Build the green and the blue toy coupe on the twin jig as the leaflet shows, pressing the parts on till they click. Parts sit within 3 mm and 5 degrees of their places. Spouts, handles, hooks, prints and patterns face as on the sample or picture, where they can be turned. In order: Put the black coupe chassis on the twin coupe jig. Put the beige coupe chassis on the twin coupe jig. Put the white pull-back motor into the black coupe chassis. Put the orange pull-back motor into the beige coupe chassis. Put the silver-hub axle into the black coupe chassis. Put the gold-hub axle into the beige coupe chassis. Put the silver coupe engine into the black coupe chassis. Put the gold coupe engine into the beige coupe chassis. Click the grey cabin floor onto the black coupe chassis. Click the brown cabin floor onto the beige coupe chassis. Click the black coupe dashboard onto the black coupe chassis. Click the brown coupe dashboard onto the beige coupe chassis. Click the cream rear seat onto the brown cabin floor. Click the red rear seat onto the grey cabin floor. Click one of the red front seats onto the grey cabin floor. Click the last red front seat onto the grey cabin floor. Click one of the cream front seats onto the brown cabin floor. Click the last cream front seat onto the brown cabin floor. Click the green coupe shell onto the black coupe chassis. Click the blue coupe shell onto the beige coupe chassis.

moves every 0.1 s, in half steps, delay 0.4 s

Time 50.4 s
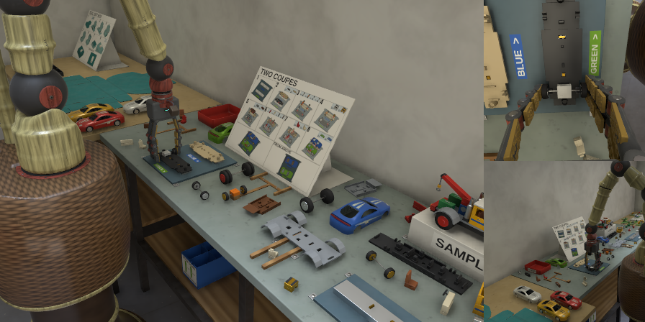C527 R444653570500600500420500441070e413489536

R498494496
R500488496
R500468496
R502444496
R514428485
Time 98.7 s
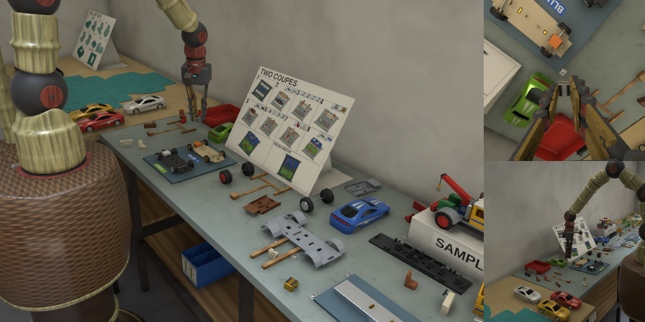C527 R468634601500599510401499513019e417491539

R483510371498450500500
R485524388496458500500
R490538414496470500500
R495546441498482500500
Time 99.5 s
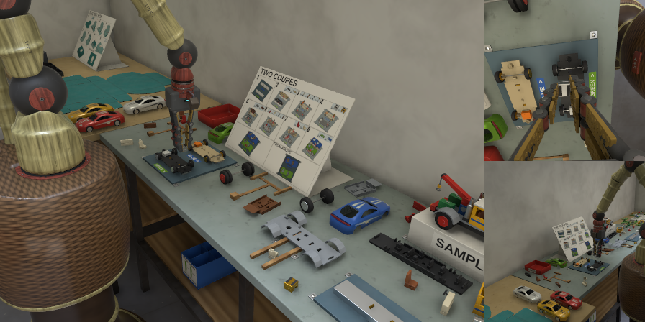C527 R461639551494600508416500446019e410485517

hold
hold
hold
hold
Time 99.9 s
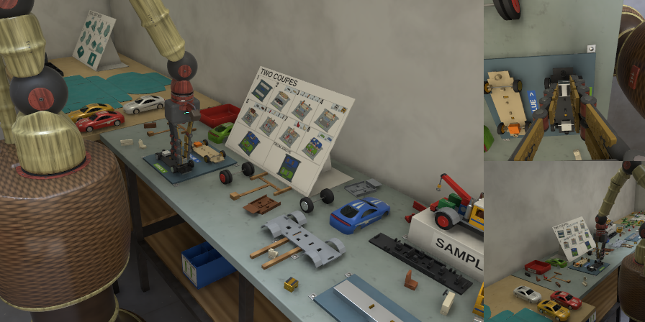C527 R461645546494600506419499442019e414487517

hold
hold
hold
R500498500
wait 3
R498500500
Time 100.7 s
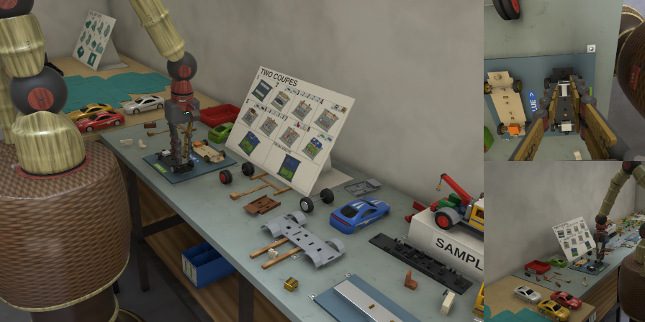C527 R461645547494600507419499442019e414487517

R498504500500498498500
R498508500
R496508498
R498508498
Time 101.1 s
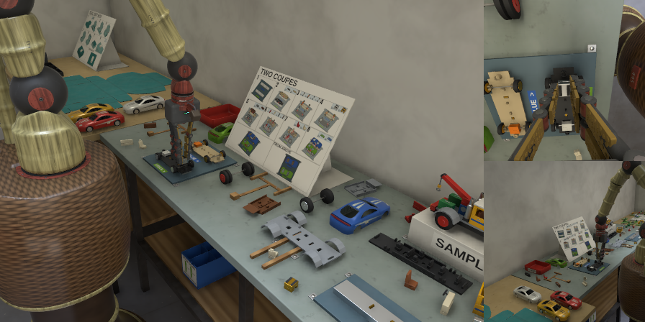C527 R461645547494600507419499442019e414488517

R498508498
R498510498
R498510498
R498506498
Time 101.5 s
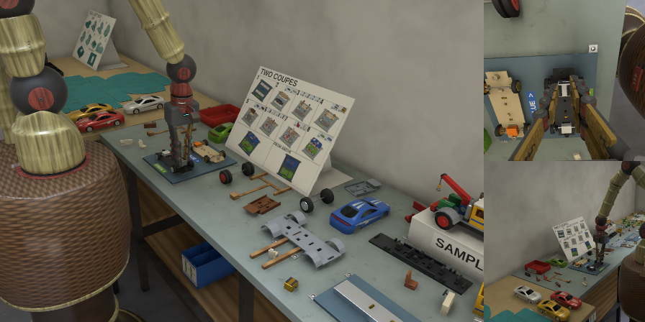C527 R460647547495600506419500441019e415488518

R498504498
hold
hold
R498506498
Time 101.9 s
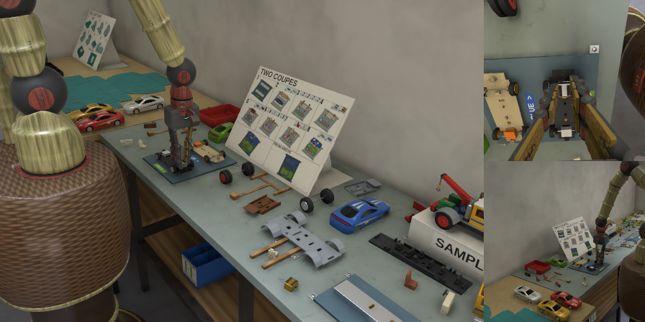C527 R460649547495600507419500441019e417489519

R498510498
R498512498
R496514498500500498500
R496516498
hold
R496514498
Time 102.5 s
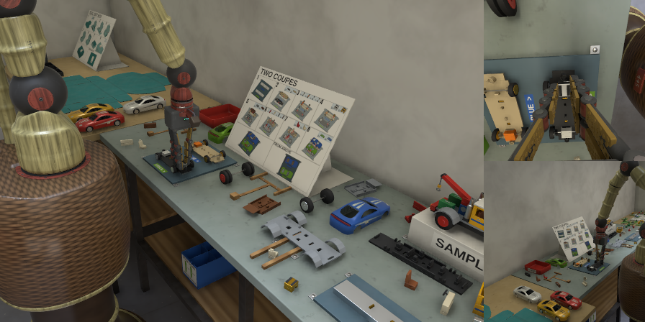C527 R460650547495600507419500441019e417490519

R496510498
R498506498
R498502498
R498500498
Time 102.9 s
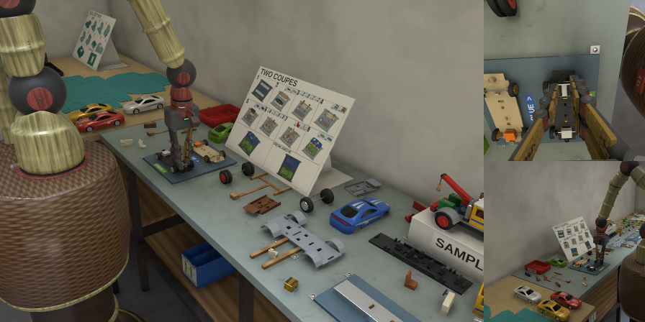C527 R460650547495600507419500441019e418490519

R498498498
hold
hold
R498498498500500500510
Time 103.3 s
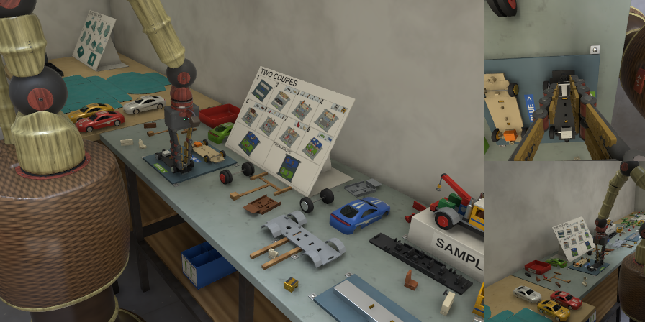C527 R460650547495600507419500441019e417490519

R498498498500500500505
hold
hold
hold
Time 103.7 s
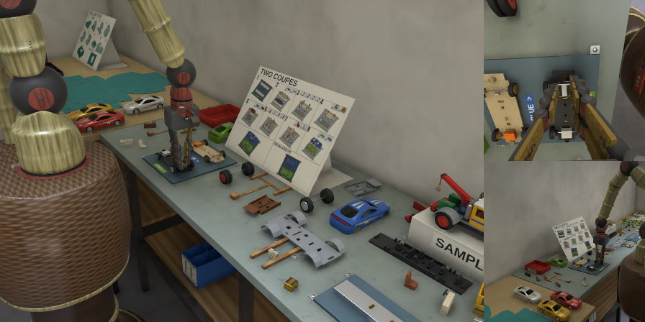C527 R460650547495600506419500441019e417490519

hold
hold
hold
R500494498
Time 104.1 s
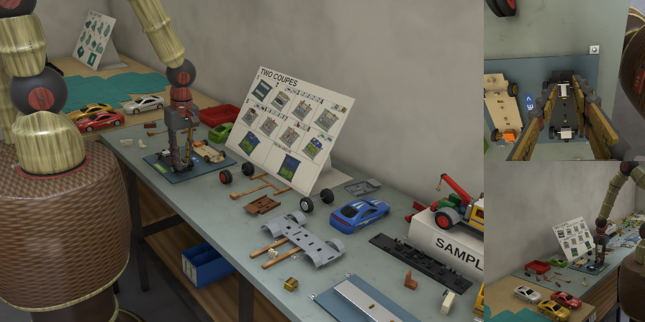C527 R460650547495600506419500441028e417490519

R500486498
R500470498
R500450496
R506440487
R516442470500504500500
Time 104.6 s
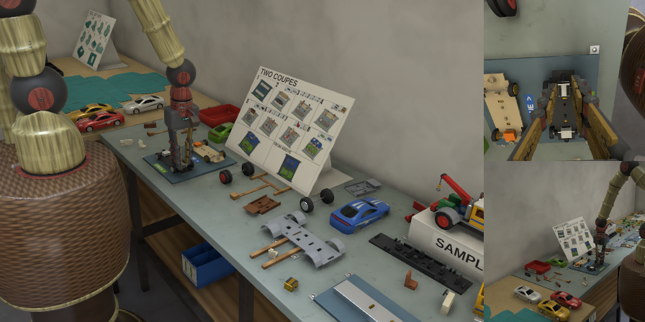C527 R460649547495600506419500441024e417490519

R528462445500510500500
R545480423500516500500
R556494402498522500500
R563498387498528500500
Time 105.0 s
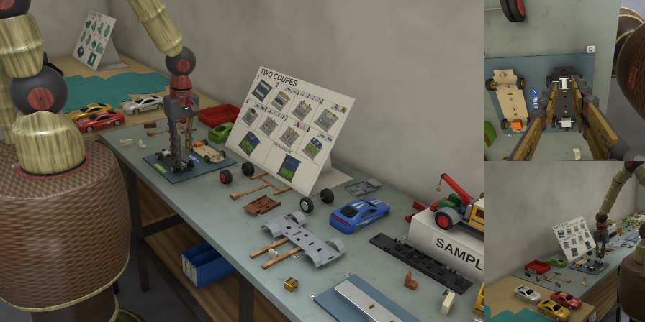C527 R461640545496600507419500441024e411486516

R568498379496534500500
R570498377496540498500
R568498379494544497500
R568498379494546499500
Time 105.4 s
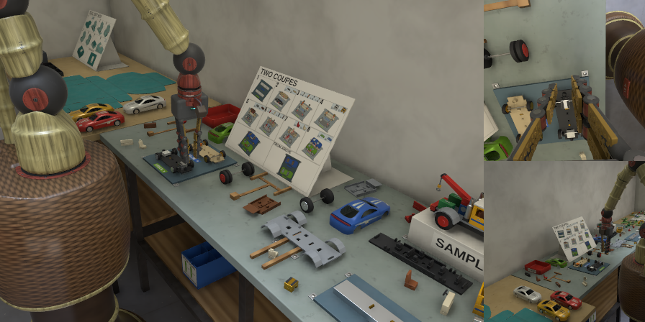C527 R470636529496600507413500452024e410484510

R568498379494546499500
R570500377494546499500
R569500377494546499500
R569498377494546499500
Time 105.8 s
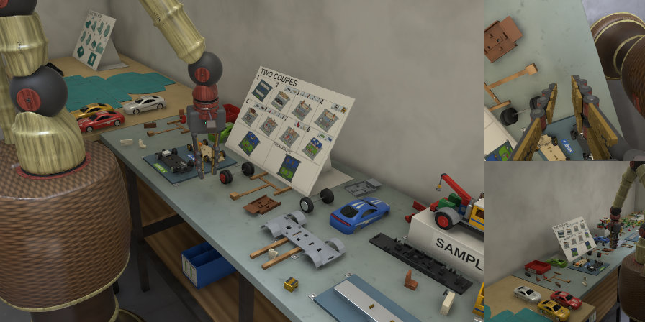C527 R484636505499600507403500477024e417486502

R568498379494548499500
R568498381494548499500
R570498379494546499500
R568498379494544499500
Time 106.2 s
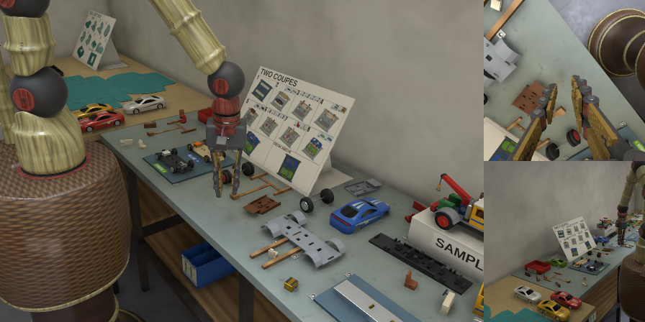C527 R498636481500600505400499509024e427489493

R568496379496542502500
R568498381496536502500
R565500387496530500500
R558506398496524500500
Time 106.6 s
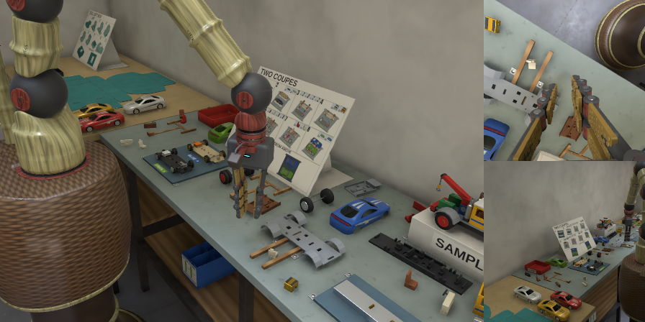C527 R512636456500600503408499540024e437495483

R546514417496518498500
R533530441496512498500
R518534466
R508526487498502500500
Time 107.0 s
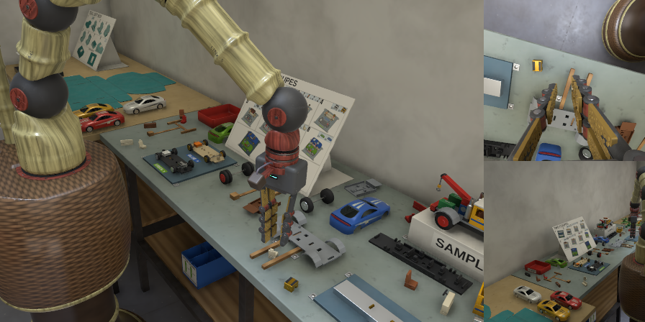C527 R525637433499600501420499560024e447504471

R500512496
hold
hold
R498498500
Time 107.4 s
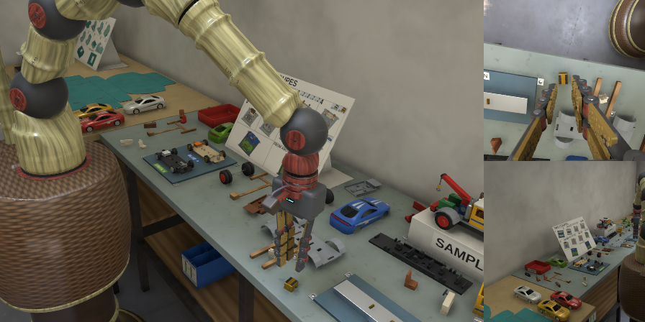C527 R531642422500600500425499566024e454513463

Re511496495
hold
hold
hold
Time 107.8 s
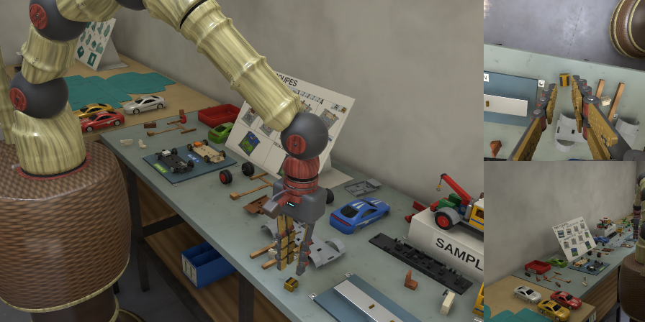C527 R531644422500600500425500566024e455514463

hold
hold
R496496504
hold
hold
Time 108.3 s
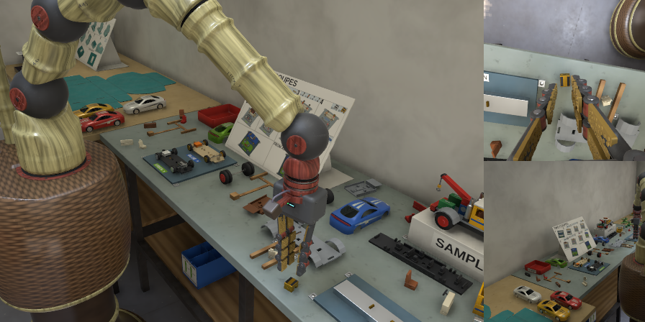C527 R531644422500600500425500566024e455514463

hold
R498504500500500498505
R496512500
R494522499500500500500
R496526500
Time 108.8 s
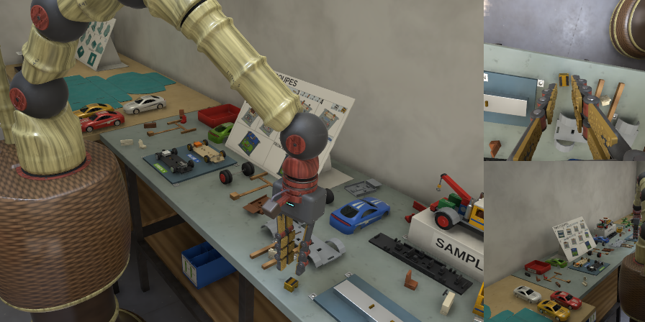C527 R531644422500600500425500566024e455513463

R498526500
R498522502
R496516500
R496514502
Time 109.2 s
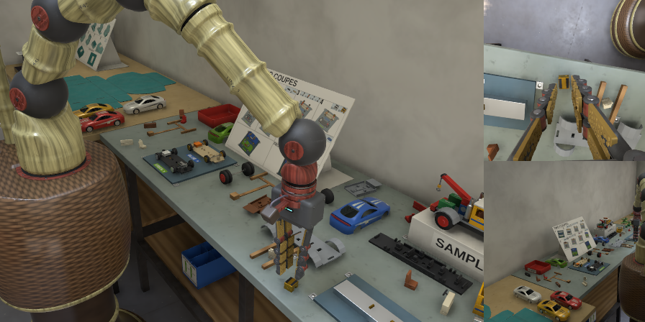C527 R531647422500600500425500566024e456515462

R496510500
R498506500
R498502500
hold
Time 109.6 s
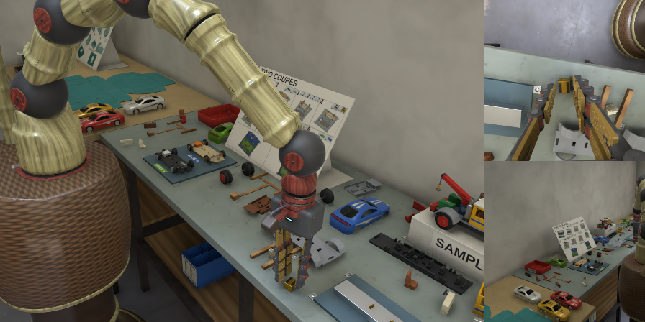C527 R531653422500600500425500566029e458517461

hold
hold
R496496502498500500471
hold
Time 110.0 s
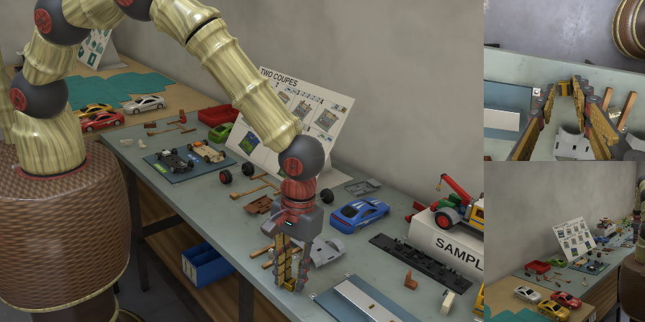C527 R531654422500600500425500566029e458519461

hold
R498496500
hold
hold
hold
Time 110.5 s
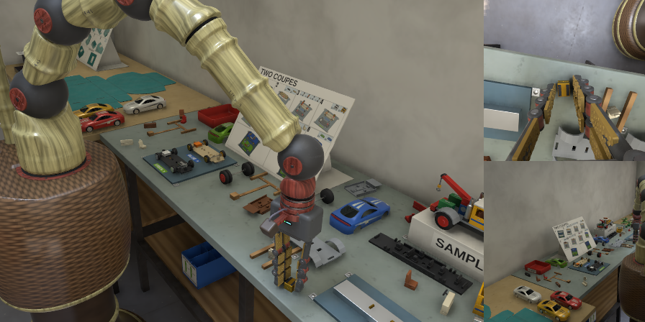C527 R531654422500600499425501566029e458518461

hold
hold
hold
hold
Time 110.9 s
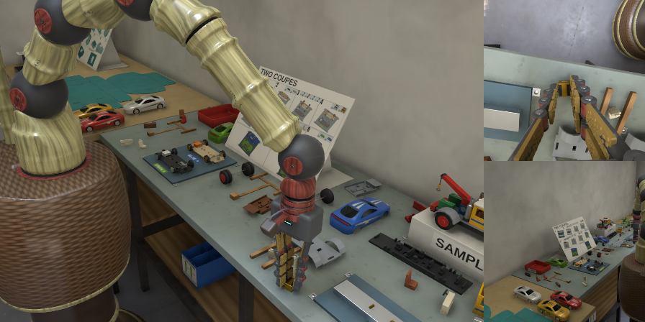C527 R531654422500600499425501566019e458519461

hold
R498490502
R498478502
R498452504
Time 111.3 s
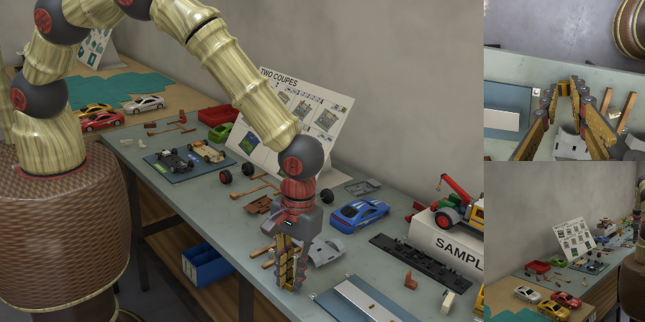C527 R531654422500600499425501566019e458519461

R495430507
R489414525500506500500
R480418548502512500500
R471438581502522500500
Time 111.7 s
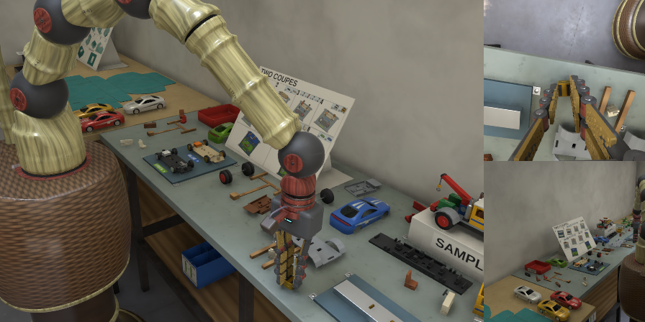C527 R531652422500600499425501566019e458518462

R464462607502530502500
R458484624500538502500
R455494632500546502500
R450498635502552500500
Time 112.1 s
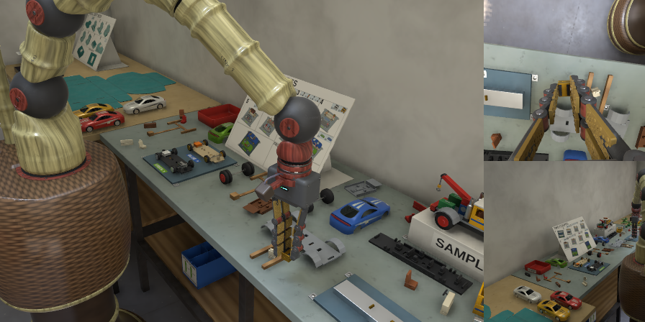C527 R529637429501600499428501570019e452508467

R450498635502554500500
R452496635502554500500
R452498635502556502500
R454498636502556500500
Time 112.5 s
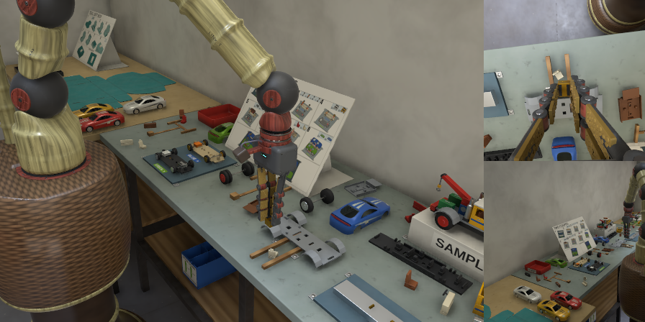C527 R521634454500600498451502587019e444499479

R452498635502556500500
R452496635502556500500
R452496635504556500500
R452498635504556500500
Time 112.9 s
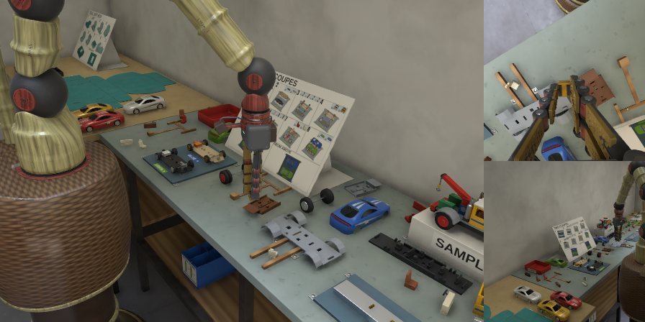C527 R512634481500600498487502599019e437493492

R454498636502554500500
R452498635502554500500
R454498638502554500500
R452498637502554500500
